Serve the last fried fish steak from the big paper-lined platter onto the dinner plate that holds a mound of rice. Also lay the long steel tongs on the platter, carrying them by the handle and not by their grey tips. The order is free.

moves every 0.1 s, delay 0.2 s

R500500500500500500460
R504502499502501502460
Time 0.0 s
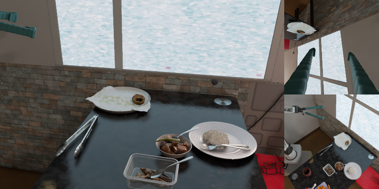C524 R364551556567528569434480572190e316452378

R510505498504504506460
R517509498506507510500
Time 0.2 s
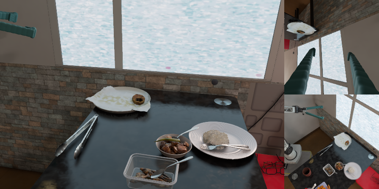C524 R364551556567528569434480572190e316452378

R522511497507509513500
R525513497509510514460
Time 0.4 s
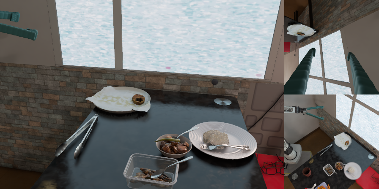C524 R366553556568529568438473574188e316452379

R526514496510510514460
R526515497510511514460
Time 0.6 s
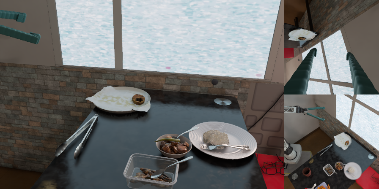C524 R370555555569531565444466575177e316452380

R526513496510512514460
R525514497510512513461
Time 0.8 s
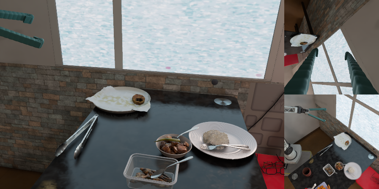C524 R376558555570534563454454576159e317452381

R526513496510512513500
R526514496510512513500
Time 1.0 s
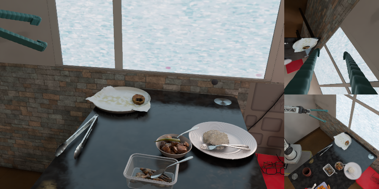C524 R383561554572537559469442575137e317452384

R526513496510512513500
R525514497510512512500
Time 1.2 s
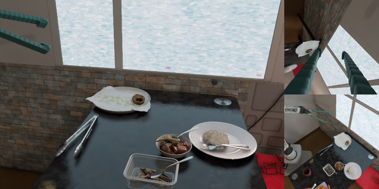C524 R388564553573540556481434572119e317452386

R525513496511513512500
R525513496511513512500
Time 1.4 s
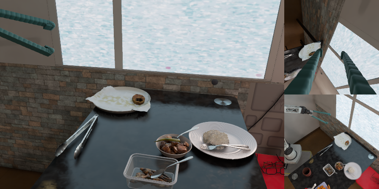C524 R394567553573543553494427568111e318453388

R525513496511513512500
R526513497511513511500
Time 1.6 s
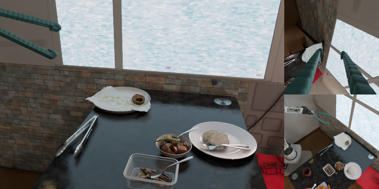C524 R398569552574545550504423564111e319453391

R525514497511514510500
R525513497511514510500
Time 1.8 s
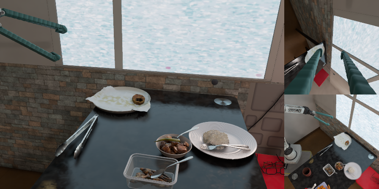C524 R405573551574549546520418554111e320453393

R525513497511514510500
R525513496511514510500
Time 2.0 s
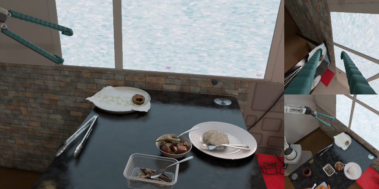C524 R410576551575551543531416545111e321454396

R525513496511514510500
R525513496511514510500
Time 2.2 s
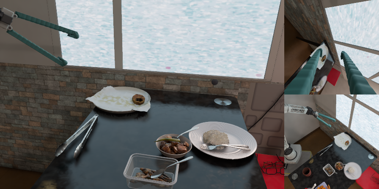C524 R415579550575553540542416534111e323454399

R524514496511514509500
R524513497511514509500
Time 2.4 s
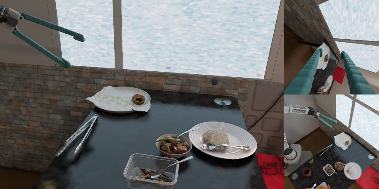C524 R419581550574555537549417525111e324455402

R525512497511515509500
R525513496511515508500
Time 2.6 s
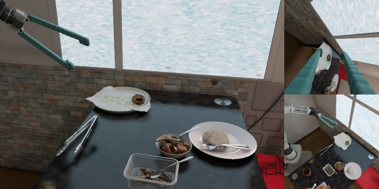C524 R426585549574559533559420510111e326456405

R524513497511515508500
R524512496511515508500
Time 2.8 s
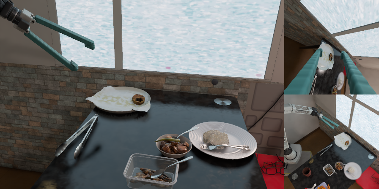C524 R431587548573561530565424496111e328456408

R524513497511515508500
R525514497511516507500
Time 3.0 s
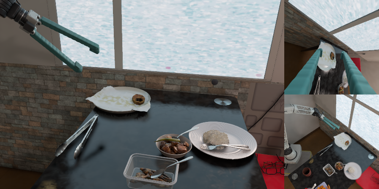C524 R437590547572564527569429483111e330457411

R524513497511516507500
R524512497511516507500
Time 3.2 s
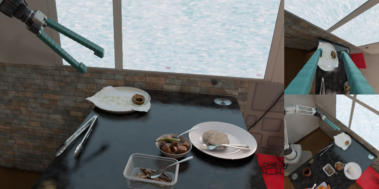C524 R440592547571565525570434473111e333458414

R524513496510516506500
R524513497510516506500
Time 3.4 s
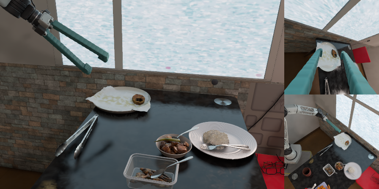C524 R447596546570568521569443456111e336460417

R524513497511516506500
R524513497511516506500
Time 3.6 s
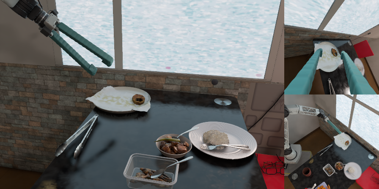C524 R452599545569570518566450444111e339461421

R523514497510516505500
R524514497510517505500
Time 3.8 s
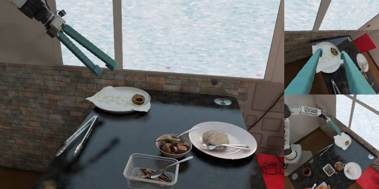C524 R457602545567572516561458432111e342462424

R523514497511517505500
R523514497511517505500
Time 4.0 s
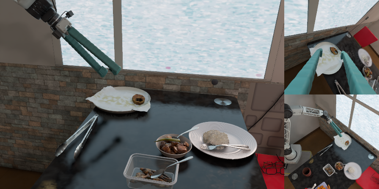C524 R462605544566574513554466423111e346464427

R522515498510517505500
R523514498510517504500
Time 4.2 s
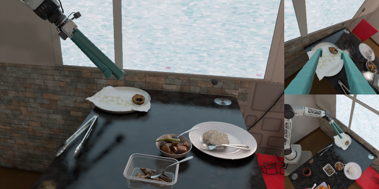C524 R467608544564576511544475414111e349466430

R523515498510516504500
R522515497509516504500
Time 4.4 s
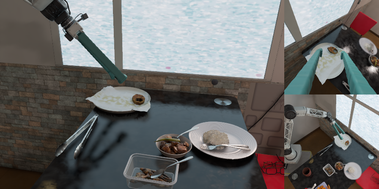C524 R472611543562578508534483407111e353468433

R522516498508515504500
R521516499506512502500
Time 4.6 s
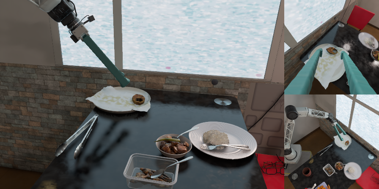C524 R477614543560580506522491403111e357470436

R522517498505508501500
R515513499503504500500
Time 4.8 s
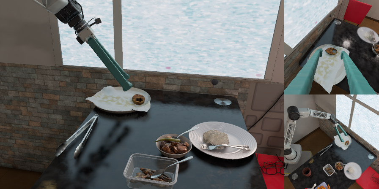C524 R481618543558581504512497401111e361472439

R507505499
R501501500
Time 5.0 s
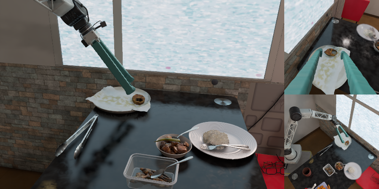C524 R486621542558582504507500400111e365475442

hold
R500500500500500500506
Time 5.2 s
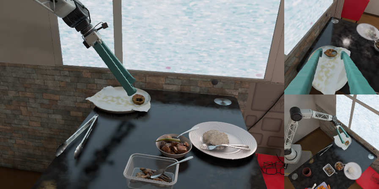C524 R487622542558581504506500400111e366475442

R503505500500499500500
R508514502500497500500
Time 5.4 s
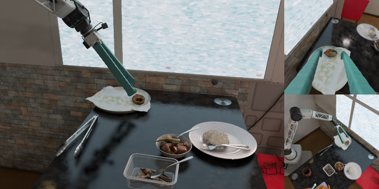C524 R487622542558581504507500400111e366475442

R512521503500496500500
R514523503500495500500
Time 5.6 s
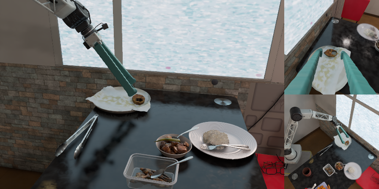C524 R487623542558581504507500400111e366475442

R513521503500496500500
R511519503501497500500
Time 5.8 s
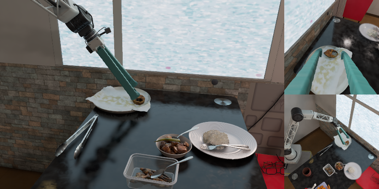C524 R490627543558582505510500400115e368477444

R508515503
R507510501
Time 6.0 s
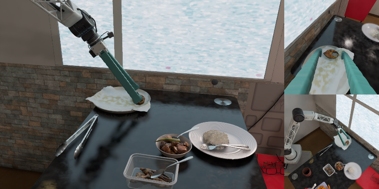C524 R493633544557582507513499401117e371479445

R504507501
hold
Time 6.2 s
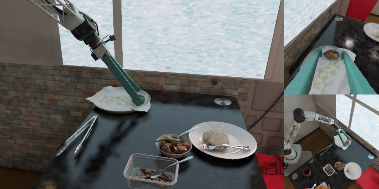C524 R495636545557582508514500401117e373480446

hold
hold
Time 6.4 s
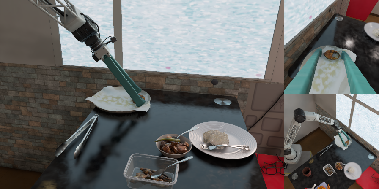C524 R496637545557582508514500401117e374481447

R500500500500500500474
hold
hold
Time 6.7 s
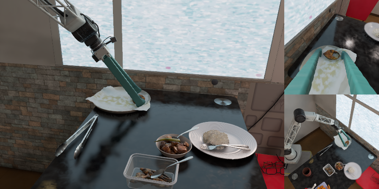C524 R495637545557581509514500401117e374481447

hold
hold
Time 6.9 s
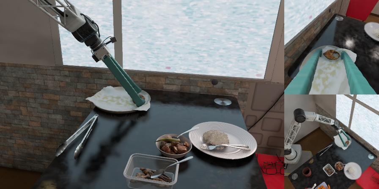C524 R495637545557582508514500401111e374481447

hold
hold
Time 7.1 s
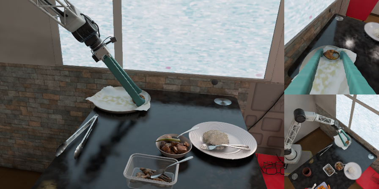C524 R495637545557582508514500401101e374481447

hold
hold
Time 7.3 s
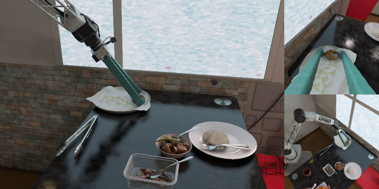C524 R496637545557582508514500401097e374481447

R500498499500500500492
R501490499
R502479498500500500504
R506468495500498501500
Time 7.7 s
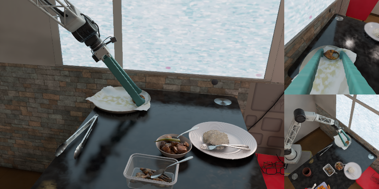C524 R496637545557582508514500401097e374481447

R512460490499496501500
R521460483499493503500
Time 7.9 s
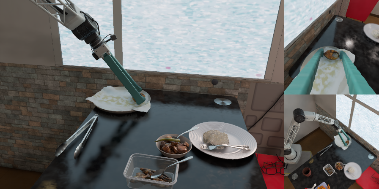C524 R496633544557581508514500401097e373479445

R529466476500491503500
R536476470500489503500
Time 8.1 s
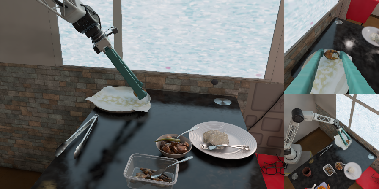C524 R498625542556582510517500401096e372477441

R540486467500489502500
R542495466499489501500
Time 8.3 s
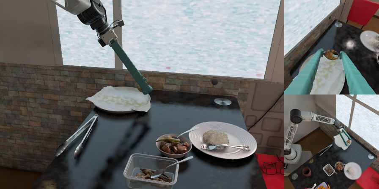C524 R504618538553584513524500403096e374474434

R542497466499490500500
R542499465499490500500
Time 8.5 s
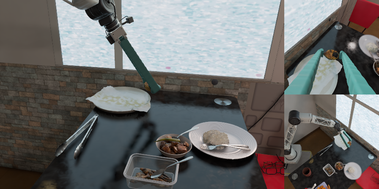C524 R510615533551585516530501405097e378473428

R542500465499490499500
R542500465500489498500
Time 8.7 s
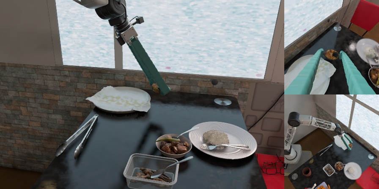C524 R521614524547586521539501408097e383473423

R541500465500489497500
R542500465501490497500
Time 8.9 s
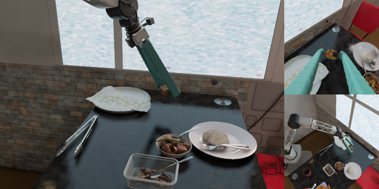C524 R530614516545586524546501411097e388474419

R542500466501490496500
R542500466502490495500
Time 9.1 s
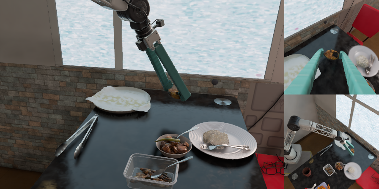C524 R539614509544585529554500416097e393475415

R542499465503490495500
R542500465504489495500
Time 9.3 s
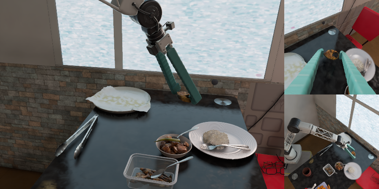C524 R548614502543584533560500420097e399476410

R541502466504489494500
R541504467505490494500
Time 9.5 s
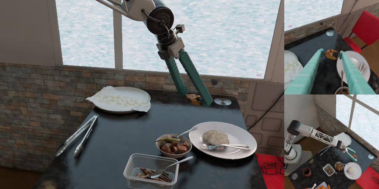C524 R557614495543582538566500425097e404478405

R539507468505490494500
R535512472505492495500
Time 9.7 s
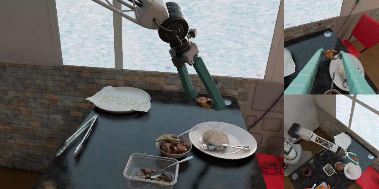C524 R566615487542579544572500431097e411481400

R529513477505494496500
R521515483503497497500
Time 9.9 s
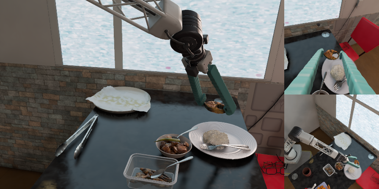C524 R573616482541577548576500435097e418484395

R515514487501498498500
R508508493
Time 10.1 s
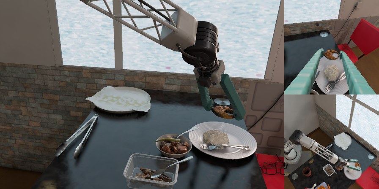C524 R580618476540574553580500440096e425488391

hold
hold
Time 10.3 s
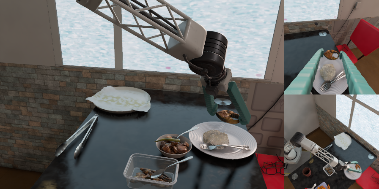C524 R585622473540572556582500442096e428491389

hold
R499508501500500501500
